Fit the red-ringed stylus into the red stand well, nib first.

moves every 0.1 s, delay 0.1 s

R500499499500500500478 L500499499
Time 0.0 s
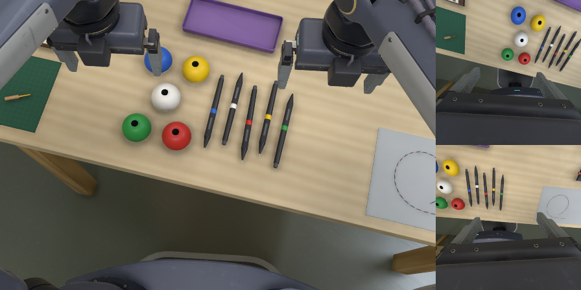C572 R536651322500600500600500494110e568588251 L462652330500600500600500494110e422586262

R498502500
R496505500499500500460
R491514502495501500460
R483525506492503501460
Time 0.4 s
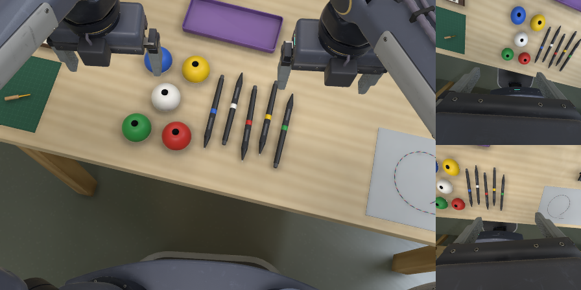C572 R535653322500600498600500494096e568588252 L462652330500600500600500494110e422586262

R477535509490503501460
R474540509488503502460
R474542508488503502462
R475542508488504501500
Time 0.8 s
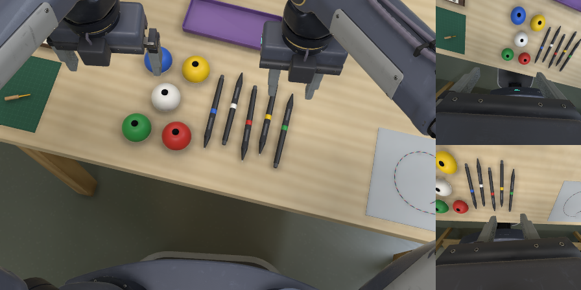C572 R525669327497598482599501489038e565593268 L462652330500600500600500494110e422586263

R476543507488504501500
R478543505488503502500
R484537502491503502500
R490529500493503501500
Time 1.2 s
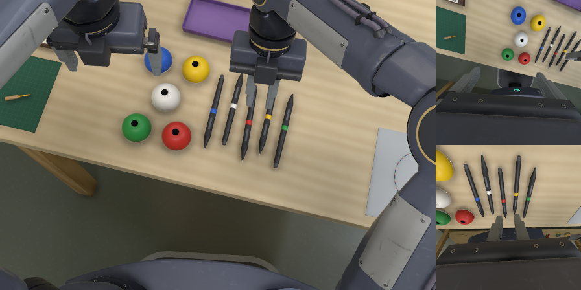C572 R515688330494593464599500484022e559603287 L462652330500600500600500494110e422586262

R494518499495502501500
R497510498
R500503498
R501501499500500500500
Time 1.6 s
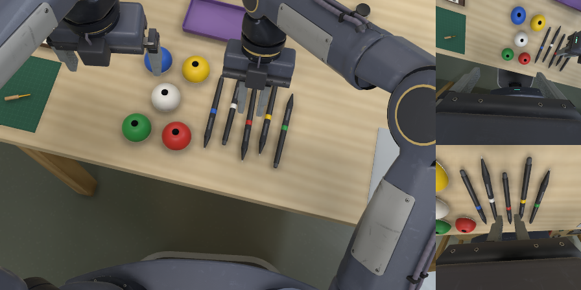C572 R513695329492591459598500481022e557609294 L462652330500600500600500494110e422586262

hold
hold
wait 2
R500499498
R500498498
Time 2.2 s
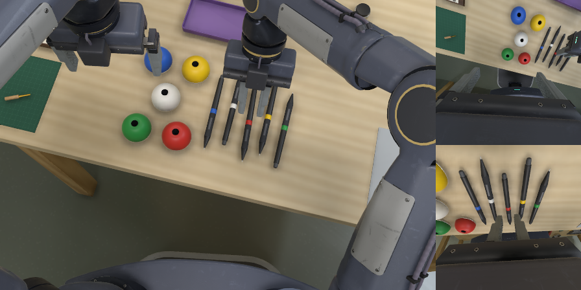C572 R513695330492591458598500481022e557609294 L462652330500600500600500494110e422586262

hold
hold
R500500499
R499503498
R499507498
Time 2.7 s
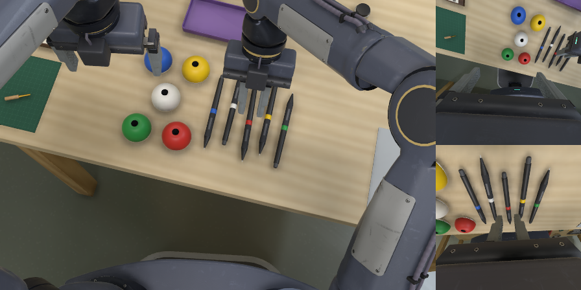C572 R513695329492591459598500481022e557609294 L462652330500600500600500494110e422586262

R499512498
R500515497
R500515496
R500512497
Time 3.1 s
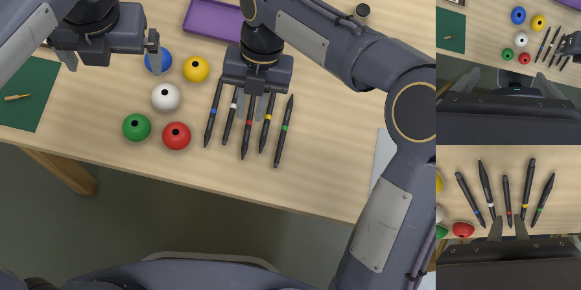C572 R513700329492591458598500482022e556610295 L462652330500600500600500494110e422586262

R500509498
R500506498
R500503498
hold
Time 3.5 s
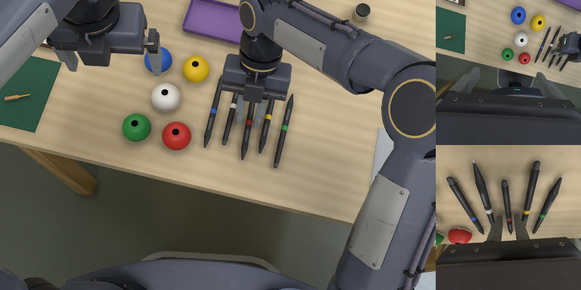C572 R513704328492591458598500481022e556612297 L462652330500600500600500494110e422586262

hold
R500499500500499500478
R500500500
hold
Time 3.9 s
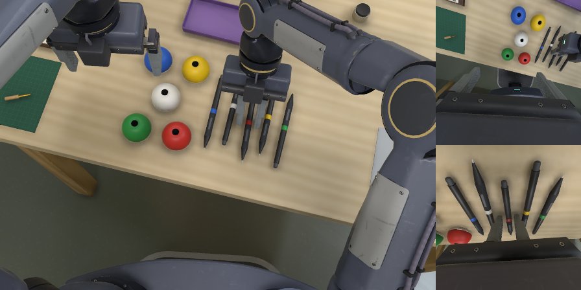C572 R513705328492591458598500482022e556612297 L462652330500600500600500494110e422586262

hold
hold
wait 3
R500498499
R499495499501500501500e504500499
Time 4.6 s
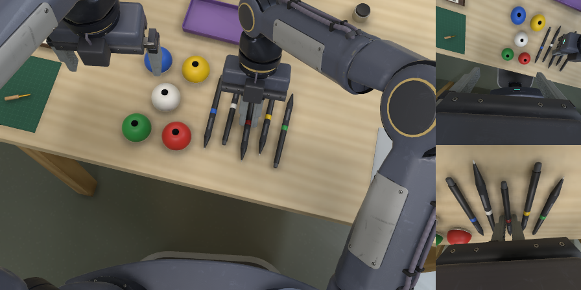C572 R513705328493591458598500482011e556612297 L462652330500600500600500494110e422586262

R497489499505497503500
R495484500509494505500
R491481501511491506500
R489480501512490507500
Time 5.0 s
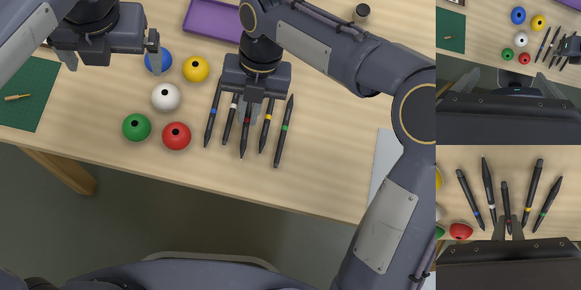C572 R511701328491593464599505487011e558609294 L462652330500600500600500494110e422586262

R488481500513490508500
R488481500513490509500
R487482500513490508500
R486483500513490508500
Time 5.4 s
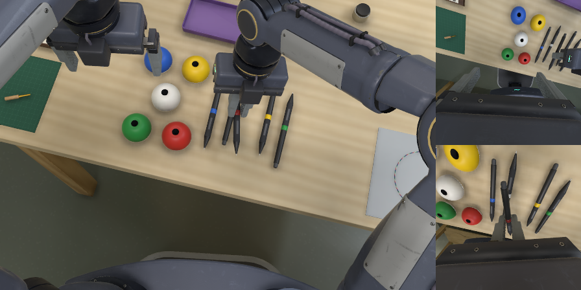C572 R506693329484597481598517504011e561603286 L462652330500600500600500494110e422586262

R486484500513490508500
R487485499513490508500
R487486499513490508500
R486486498514490508500
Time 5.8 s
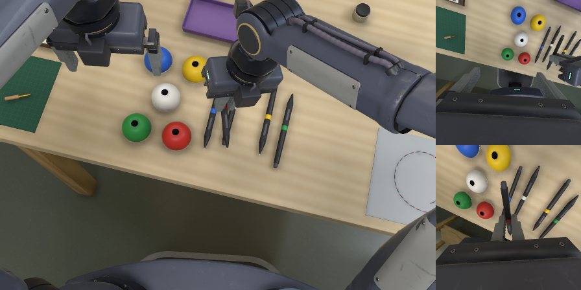C572 R500686329475597497594525523011e564598278 L462652330500600500600500494110e422586262

R486487498513490508500
R487488497513490508500
R487489497513490508500
R488490497513490508500
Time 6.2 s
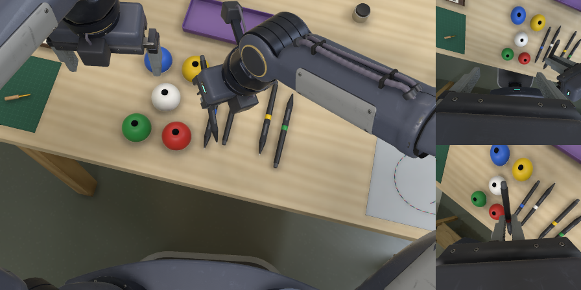C572 R494681328463592511586529542011e568596272 L462652330500600500600500494110e422586262

R488491496513491508500
R488491496513491509500
R489492496513490508500
R490493496513489508500
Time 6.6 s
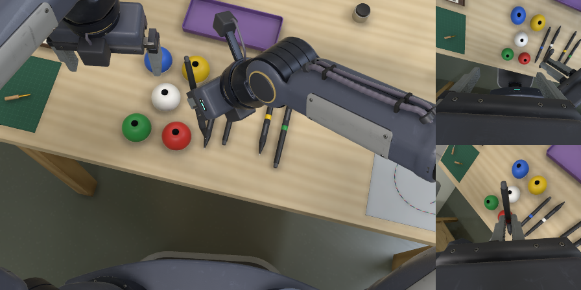C572 R489677327450584522575529560011e572595267 L462652330500600500600500494110e422586262

R490494495513490508500
R490496495513490508500
R490497495513490508500
R491497495513490508500
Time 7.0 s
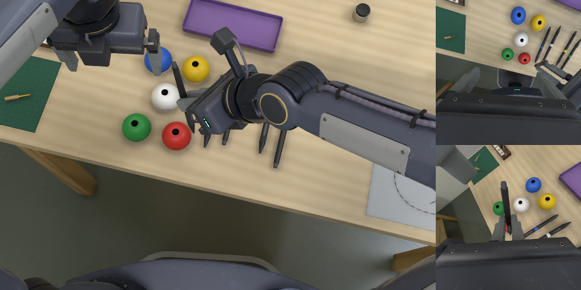C572 R485674326437572529561523576011e577597266 L462652330500600500600500494110e422586262

R492498494513490508500
R492500494513490508500
R493502494513490508500
R494503494513490508500
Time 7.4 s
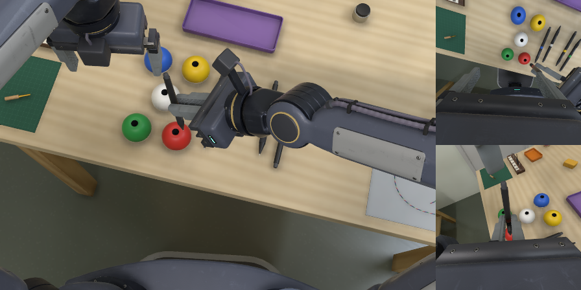C572 R481674324425558531547513588011e586605271 L462652330500600500600500494110e422586262

R497504495511492507500
R498505495509493506500
R499503496506496504500
R500502497503498502500
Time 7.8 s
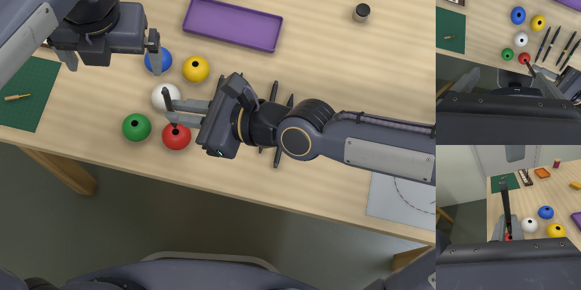C572 R479676322416545530534501594011e595619277 L462652330500600500600500494110e422586262

hold
hold
hold
R500502499
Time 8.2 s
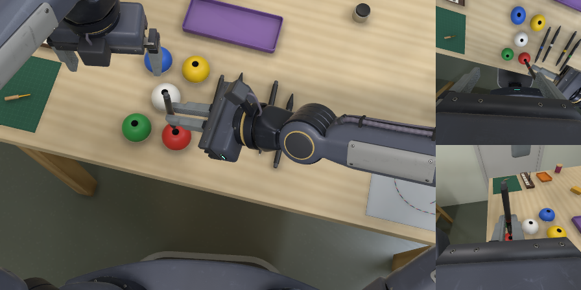C572 R479676321414542529532500595011e597622278 L462652330500600500600500494110e422586262

R500505499499499500500
R500507499
R500509500
R500510499
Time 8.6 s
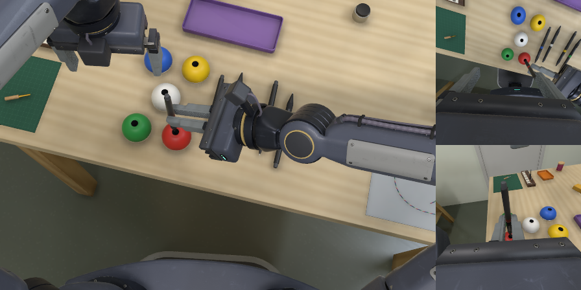C572 R480679321414542528531500595011e598624279 L462652330500600500600500494110e422586262

R500510499
R500510499
R500510499500500499500
R500507499
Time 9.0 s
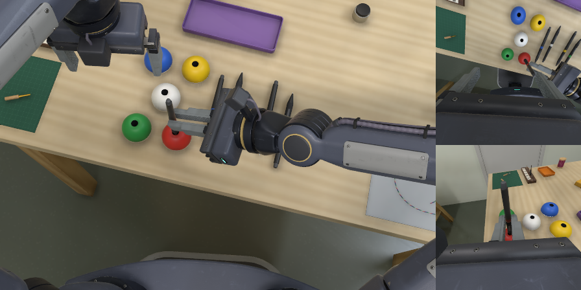C572 R480684321414542528531501595011e597626281 L462652330500600500600500494110e422586262

R500505499
R500503499
hold
hold
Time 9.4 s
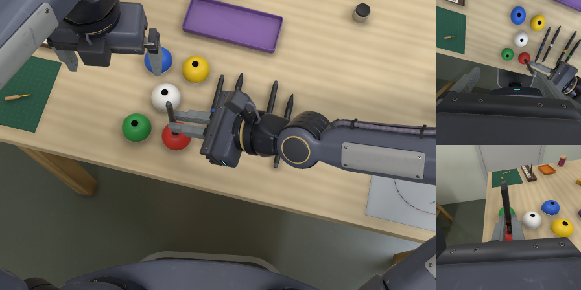C572 R480685321414543528531500595011e597627282 L462652330500600500600500494110e422586262

R500502499500500500517
hold
hold
hold
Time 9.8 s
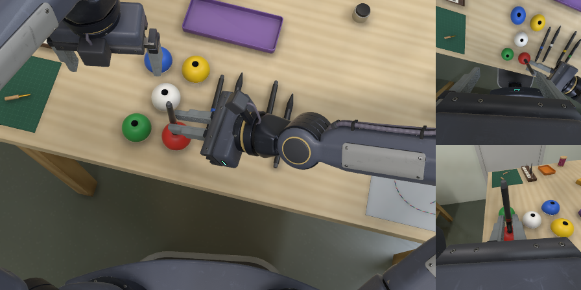C572 R480686321414542528531500595022e597628283 L462652330500600500600500494110e422586262

hold
hold
R502498498500500500514
R505496497
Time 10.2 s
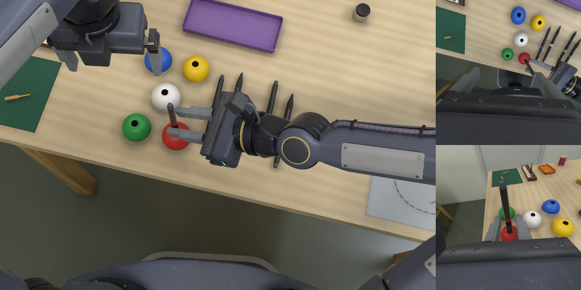C572 R480686321414542528531500595035e597627283 L462652330500600500600500494110e422586262

R512491495500500500515
R519485493
R524480492500500500514
R523476492
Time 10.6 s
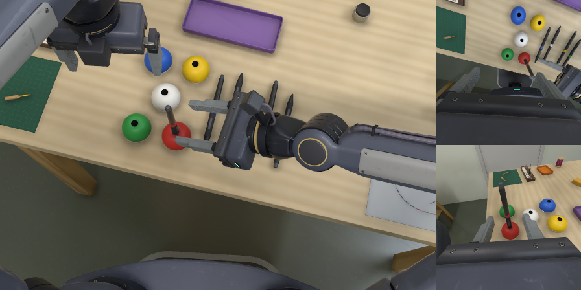C572 R486681319414543528532500595063e602628276 L462652330500600500600500494110e422586262

R520474493
R515474494
R510478496
R504486497 L499500499
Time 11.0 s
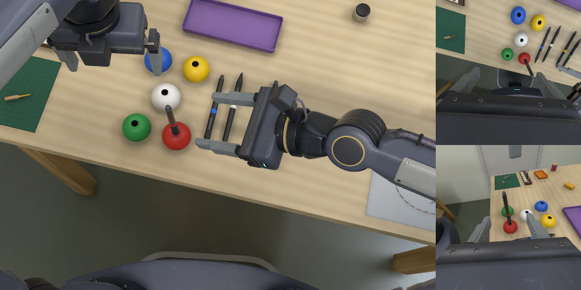C572 R494671317414543529532500595070e610629262 L462652330500600500600500494110e422586262

R501493499
hold
hold
hold
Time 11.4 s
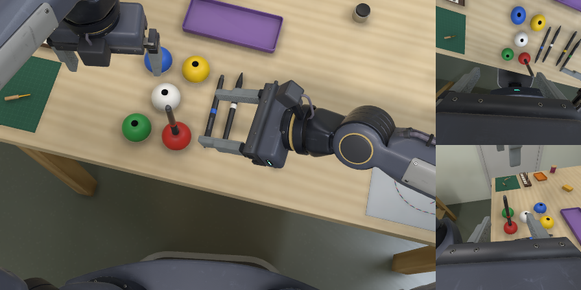C572 R495668316414543528531500595070e611628260 L462652330500600500600500494110e422586262

hold
hold
R499500499
hold
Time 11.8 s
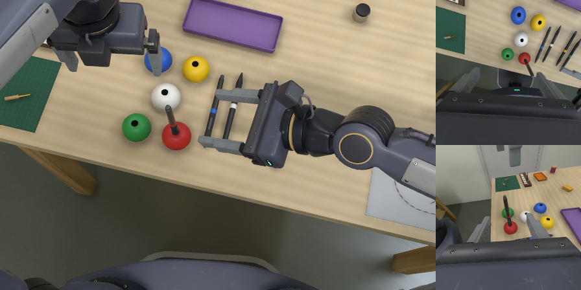C572 R495668316414543528531500595070e611628260 L462652330500600500600500494110e422586262

hold
hold
hold
hold
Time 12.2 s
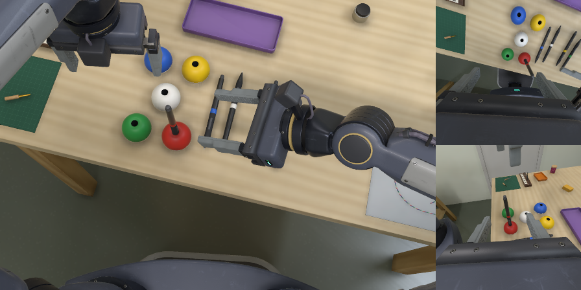C572 R495668316414543528531500595070e611628260 L462652330500600500600500494110e422586262

done
